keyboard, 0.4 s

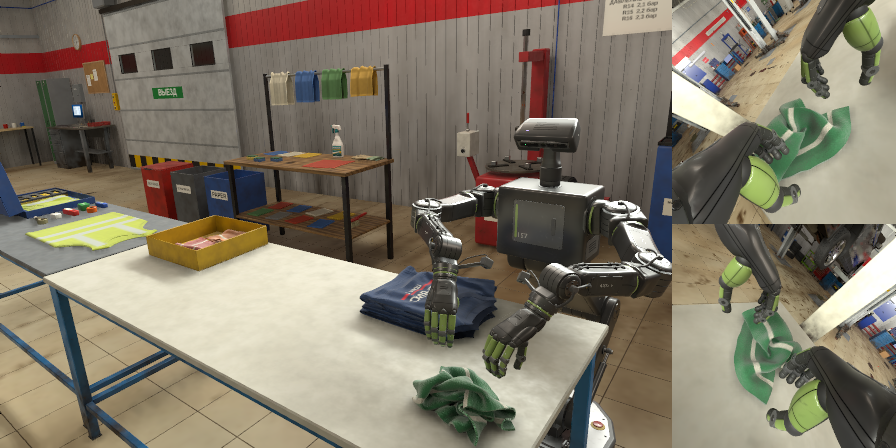R 238 641 1099, -3 100 -6, -28 -7 -96, 45, tips 15 17 125, 21 77 125, 4 77 125, -12 77 122, -28 79 109. L 336 645 968, -6 100 -3, 97 6 24, 45, tips 15 -17 124, 21 -77 125, 4 -77 126, -12 -77 122, -27 -80 109. Base. Camera 729, -2 29 96, 100 6 0

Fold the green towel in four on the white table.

R> a5 f26 s19 i2 e5 j2 L> d1 f42 w1 k3 e1 l2
